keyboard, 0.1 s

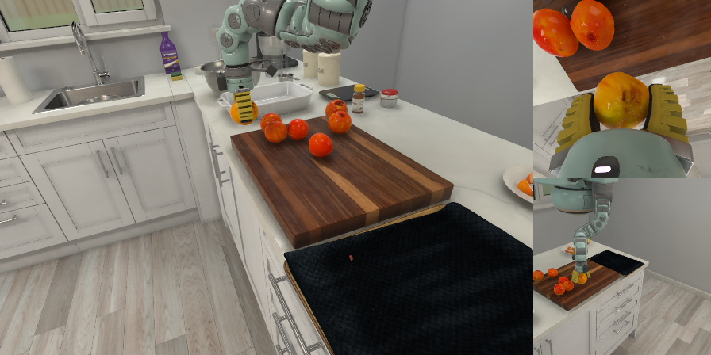R -83 277 775, 1 100 0, 21 0 -98, 63. Camera 433, -4 53 85, 100 8 0

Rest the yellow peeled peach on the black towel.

> a15 s19 q3 x8
